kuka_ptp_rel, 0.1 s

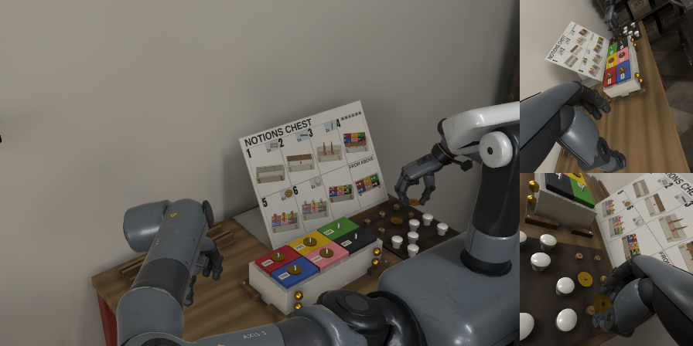R joints 29 68 -16 74 100 -75 -56, 588 -467 62, 0 0 -100, 60 80 0, 25, tips 17 24 124, 25 67 125, 6 65 125, -13 42 59. L joints 90 116 -83 136 125 -50 -28, 438 260 209, 1 0 -100, -52 85 0, 66, tips 17 -6 124, 27 -88 125, 6 -88 125, -13 -40 67. Torso joints 590. Base. Camera -333 623 936, 73 -47 -50, -54 -84 0

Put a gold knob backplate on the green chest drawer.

R: PTP_REL {A1 0.87, A2 0.99, A3 0.73, A4 0.67, A5 0.44, A6 -1.44, A7 1.25}
R: GRIP(9.8)
L: GRIP(65.8)
